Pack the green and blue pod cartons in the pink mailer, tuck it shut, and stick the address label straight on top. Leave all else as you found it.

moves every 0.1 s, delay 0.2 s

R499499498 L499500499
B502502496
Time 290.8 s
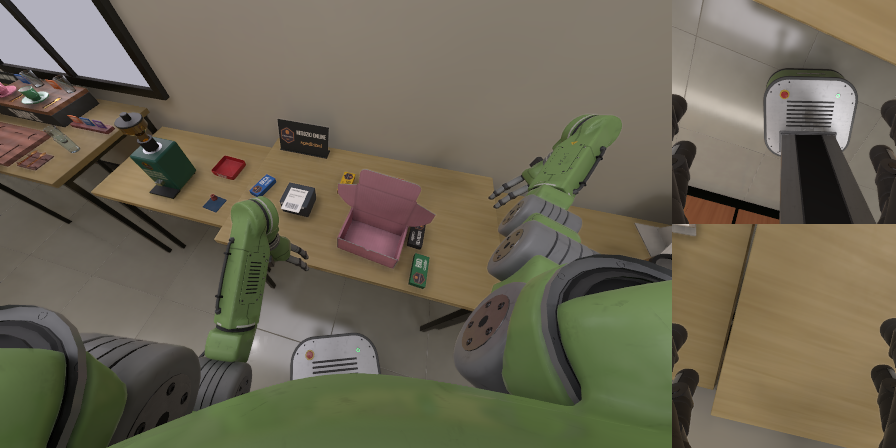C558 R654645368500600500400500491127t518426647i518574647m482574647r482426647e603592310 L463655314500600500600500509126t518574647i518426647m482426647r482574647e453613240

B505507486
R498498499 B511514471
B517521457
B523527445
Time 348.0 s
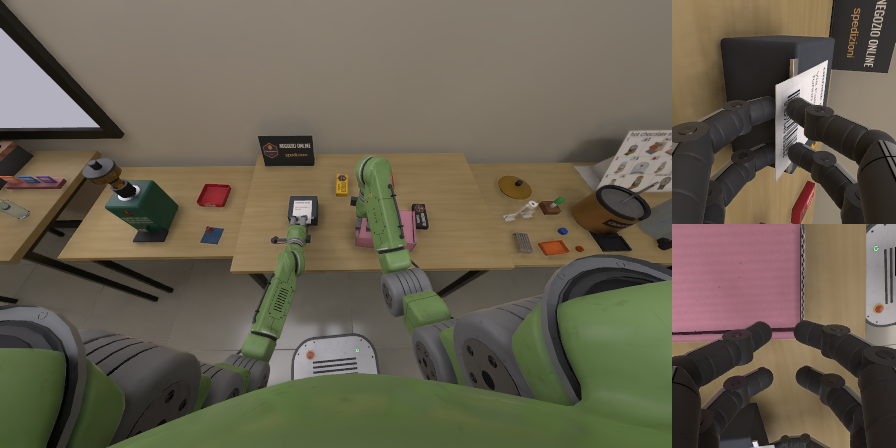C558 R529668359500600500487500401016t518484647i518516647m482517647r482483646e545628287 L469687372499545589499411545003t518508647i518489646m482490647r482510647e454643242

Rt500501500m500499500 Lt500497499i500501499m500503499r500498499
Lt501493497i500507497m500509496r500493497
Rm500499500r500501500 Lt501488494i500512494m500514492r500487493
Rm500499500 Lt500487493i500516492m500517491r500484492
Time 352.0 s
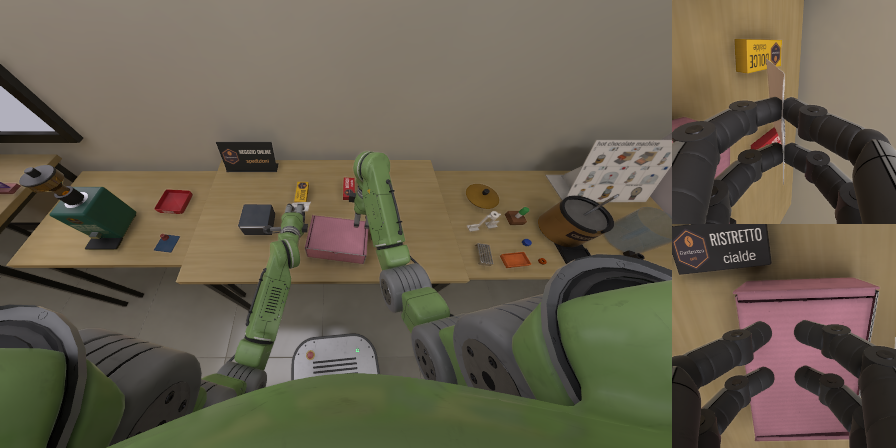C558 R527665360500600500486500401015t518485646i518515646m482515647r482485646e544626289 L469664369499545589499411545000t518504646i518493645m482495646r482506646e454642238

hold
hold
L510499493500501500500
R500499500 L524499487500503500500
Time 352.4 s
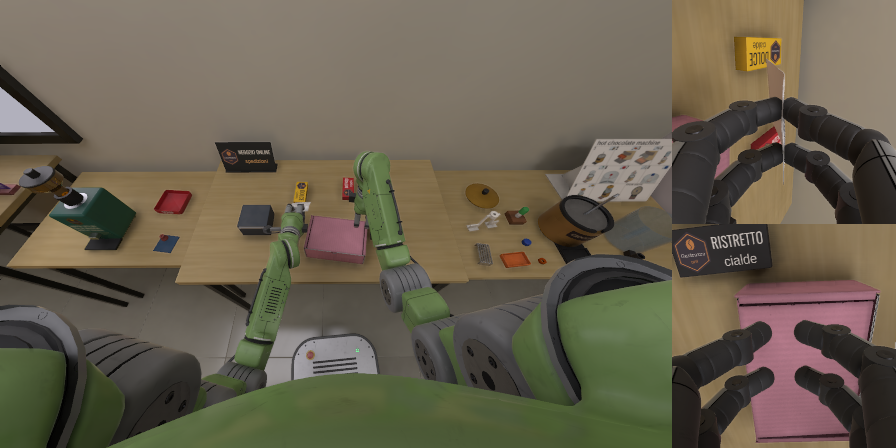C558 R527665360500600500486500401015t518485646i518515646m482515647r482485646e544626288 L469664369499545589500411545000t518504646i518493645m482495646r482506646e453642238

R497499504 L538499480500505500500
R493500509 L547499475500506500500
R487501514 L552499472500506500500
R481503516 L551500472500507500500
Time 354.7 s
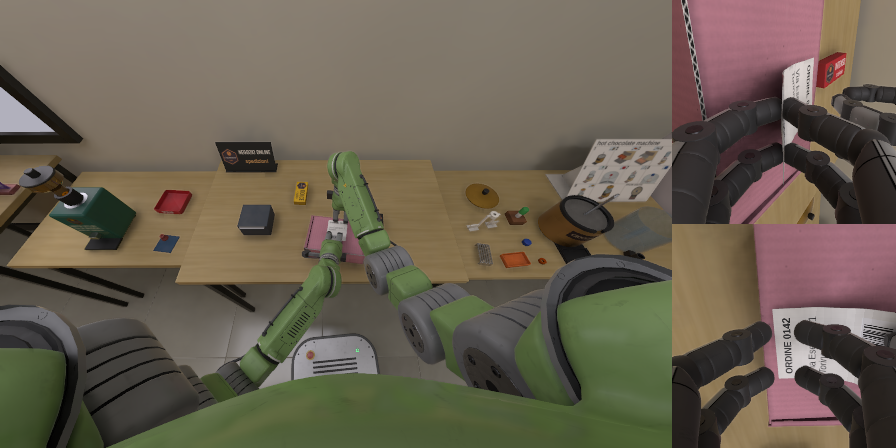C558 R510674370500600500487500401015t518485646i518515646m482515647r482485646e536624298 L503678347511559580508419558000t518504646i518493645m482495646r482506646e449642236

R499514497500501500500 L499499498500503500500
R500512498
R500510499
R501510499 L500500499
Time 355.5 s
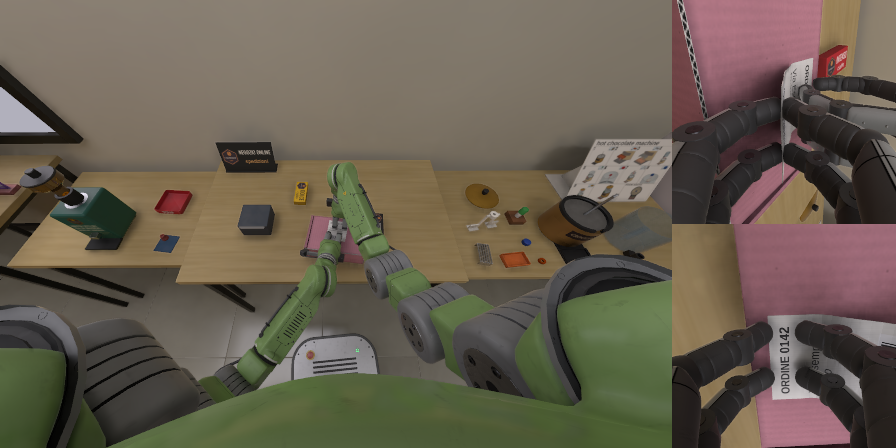C558 R509683369500600500486500401015t518485646i518516646m482516646r482485646e536626297 L503678347514559580511419558000t518504646i518493646m482494646r482506646e449642235

Rt500506498i500489496m500489496r500510497
Rt500507498i500488496m500488496r500511496 Lt500492496i501510496m501511494r501489494
Rm500491497 Lt500497499i500503499m500504499r500496499
Rt500501500i500499500m500499500r500502499 Lt500501500i500499500m500499500r500501500
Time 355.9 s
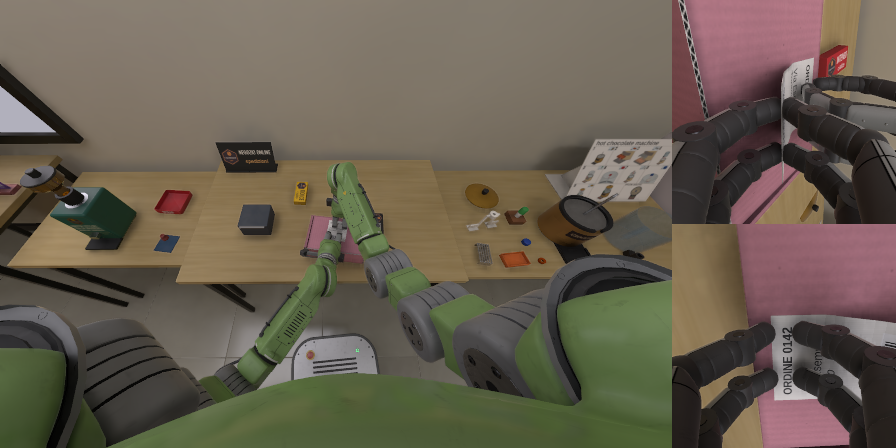C558 R509683370500600501486501401008t519488645i518511644m482511644r482490644e536626298 L503678347514559580511419558000t518504646i518493645m482494646r482505646e449642235

Rt500499501i500503501m500502501r500499500 Lt500501500i500499500m500499500r500501500
Rt500493504i500510504m500509504r500493503 Lt500502500i500498500m500498500r500502500
Rt500492504r500493503 Lt500502500i500498500m500497500r500502500
Rt500492505i500508504m500509504r500492504 Lt500507500i500494500m500494500r500506500
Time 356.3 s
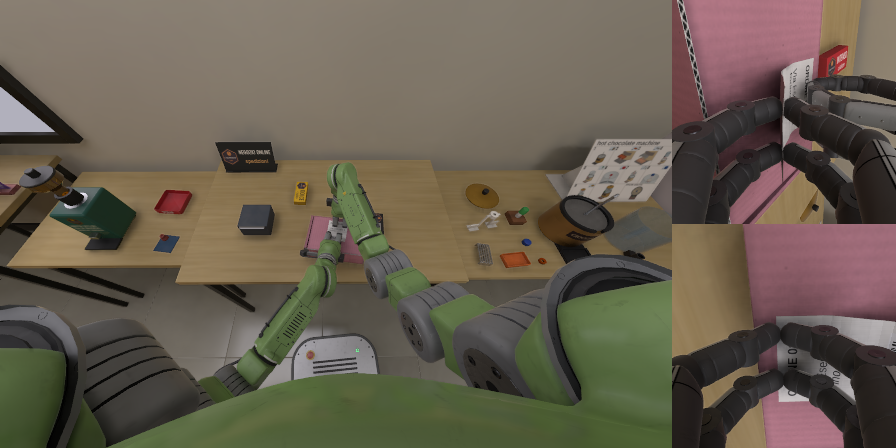C558 R509683370500600501486501401000t519491643i518506643m482507643r482492644e536626297 L503677347514559580511419558000t518506647i518491646m482493646r482507646e448642235

Rt500492504i500507503m500509503r500493503 Lt500512500i500489501m500487500r500511501
Rt499491504i500508503m500509503r500492503 Li500491501m500487500
Ri500508503m500509503 Li500496500m500490499r500506500
Rt499490504i500508503r500492503 Lm500494499
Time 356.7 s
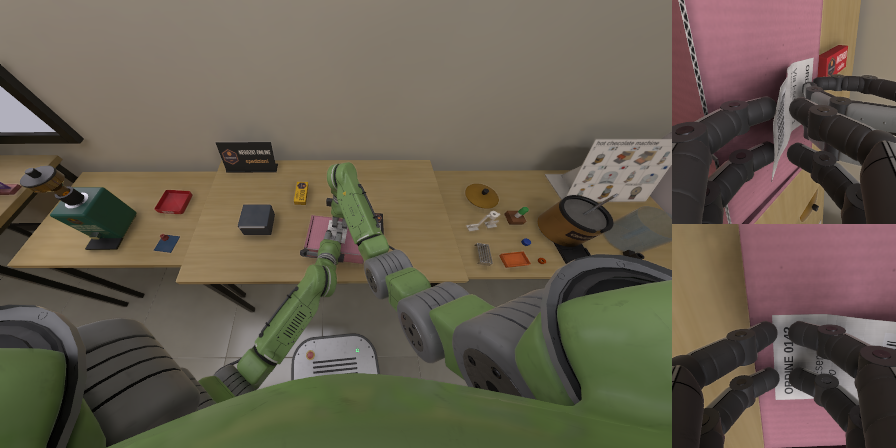C558 R509683370500600501486501401007t519488646i518511645m482511645r482488646e536626298 L503678348514559580511419558012t518513647i518485646m482486647r482512646e449642236

Ri500508503m500508503r500492503 Lm500497499r500501500
Rt499489504r500492503 Lm500499499
Rt499489503i500507502m500507502r500492502 Lm500501499
Rr500492502 Lm500502500
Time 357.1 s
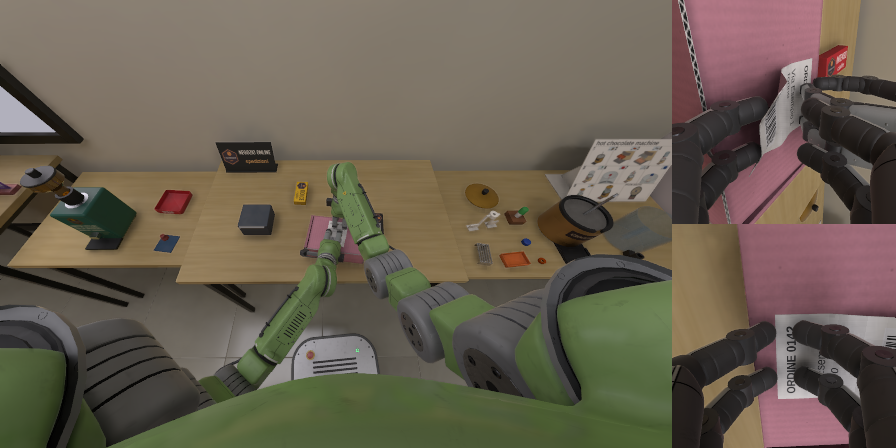C558 R509683370500600501486501401011t519487646i518514646m482515646r482487646e536626298 L503678348514559580511419558022t518519647i518481646m482476646r482518646e449642236

R500501501500500500500m500506502r500492502 Lm500503501
Rt500490503
Rt500492502i500503501 Lm500503501
Rt500502499i500497499m500499500r500497501 L500500500
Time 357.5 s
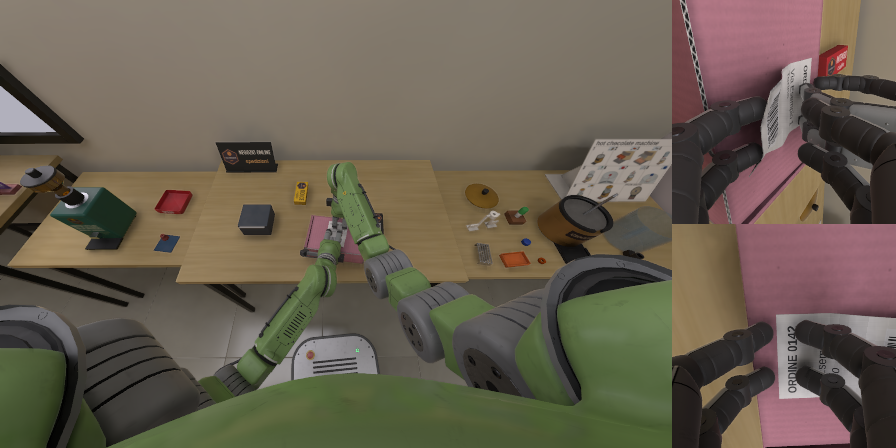C558 R509682370500600501486501401014t518486647i518516647m482516647r482485646e536626298 L503677347514559580511419558022t518519647i518481646m482477646r482519647e449642236

Rt500507498i500496499m500498500r500498501 Lm500502500
Rt501508498i500495499m500496500r500499501
Rm500496499r500500501
R501506497t500502499m500495499r500501500 L500500499
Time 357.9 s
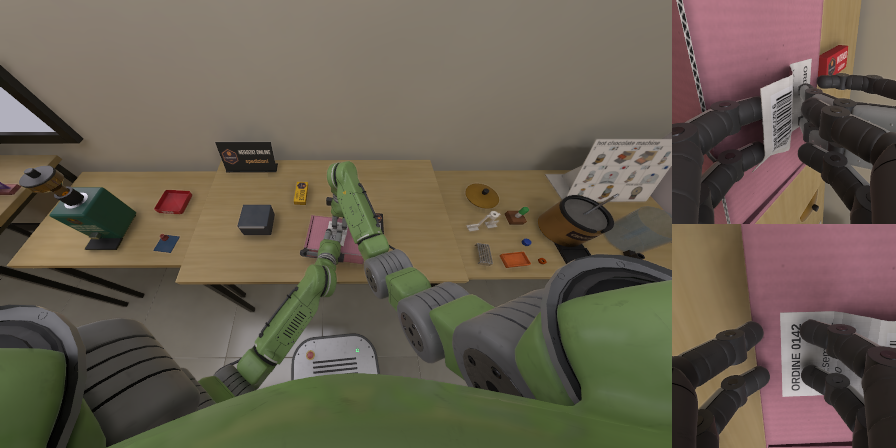C558 R509682370500600501486501401022t518480648i518518647m482520648r482481648e536626297 L503678347514559580511419558022t518519647i518481646m482480647r482519647e449642235

R501512495499499500500m500496499r500502500 L499500497
R501514494498499500500 L499500496
R502514494r500502500 L499500496
Rr500504500 L500500497
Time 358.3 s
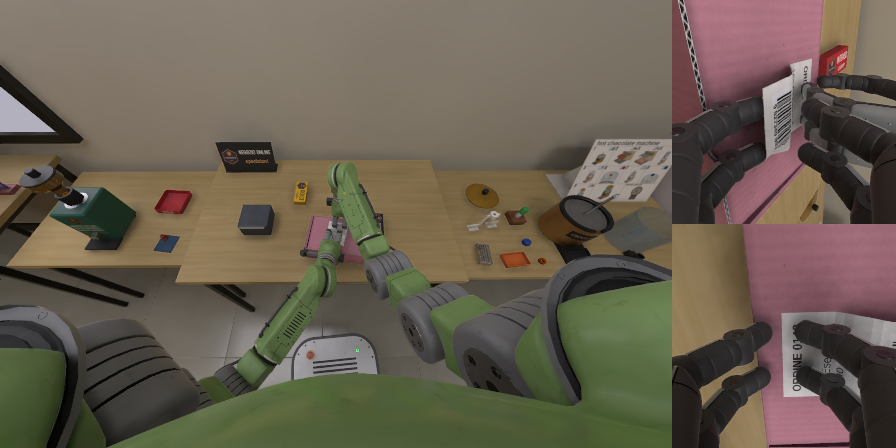C558 R509682370500600502486502401015t518485647i518515647m482516647r482482647e536626296 L503678347514559580511419558022t518519647i518481646m482481647r482519647e448642234

R502514495r500505500 L500500497m500501499
L499500496
Rr500506500 L499500495500500500500
Rr500507500 L499500494
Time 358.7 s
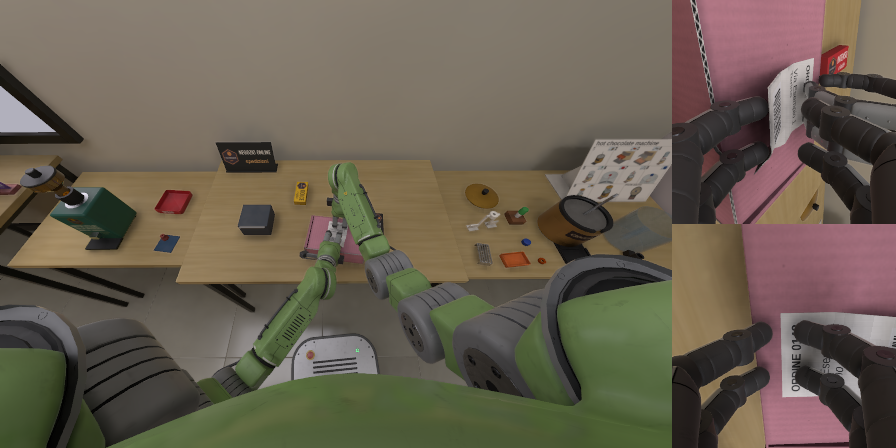C558 R509682370499600502486502401014t518485646i518515646m482516647r482481647e536626297 L502678346514559580511419558022t518519647i518481646m482481647r482519647e448642234

L499500494
Rm500497500r500508500 L500499496m500499500
Rm500497499 L500500497
Rr500509499 L500500497
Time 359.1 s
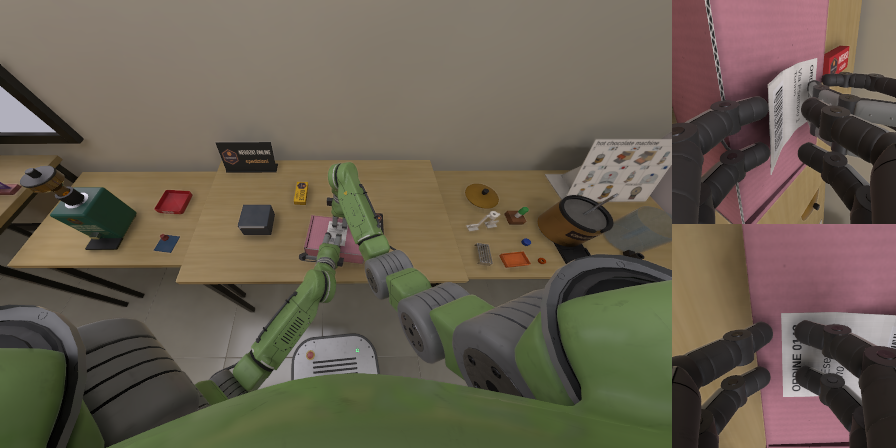C558 R509682370499600502486502401014t518485646i518515646m482516647r482481647e536626297 L502678344514559580511419558022t518519647i518481646m482482646r482519647e446642233

Rm500499500r500509499 L500500497
Rm500501501r500509499 L500499497
Rr500509499 L499499496
Ri500499501m500502500 L499499495
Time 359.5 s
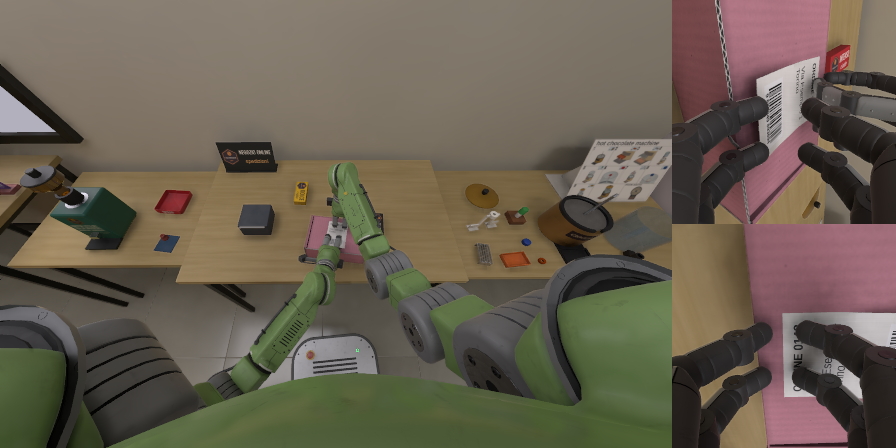C558 R509682370499600502486502401015t518485646i518516646m482513646r482483647e536626297 L502678343514559580511419558022t518519647i518481646m482482646r482519647e446641232

Rm500503501 L499498492
Rm500504501r500497500 L499497493
Rt500502501m500504501r500494501
Ri500500502 L501500500
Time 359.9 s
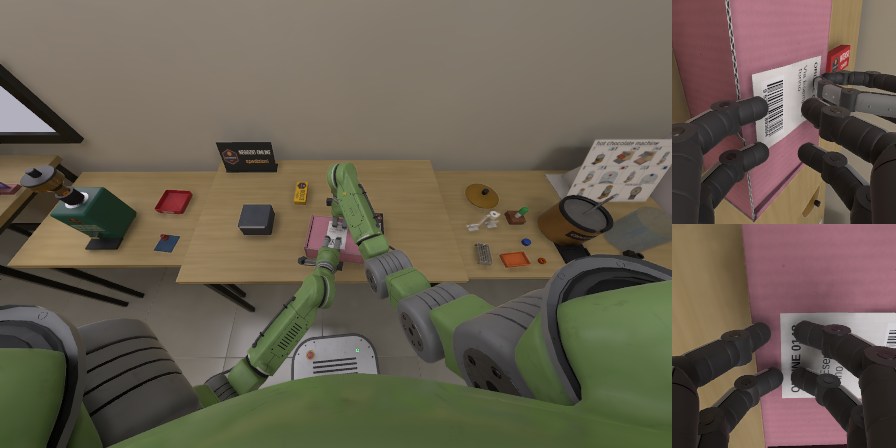C558 R509683370500600502486502401015t518484646i518515646m482512646r482491646e536626298 L502677341514559580511419558022t518519647i518481646m482482646r482519647e444641231

Rm500505502r500495501
hold
Rr500496500
hold
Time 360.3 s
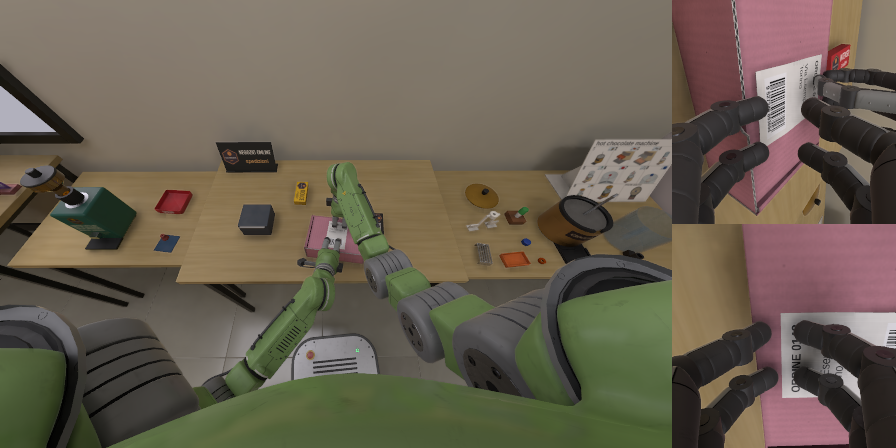C558 R509683370500600502487502401015t518484647i518515646m482515646r482487646e536626298 L502677339514559580511419558022t518519647i518481646m482481646r482519647e444641230

Rt501502500 L501501502
Rr500501500
Rt501503500i500501501
hold
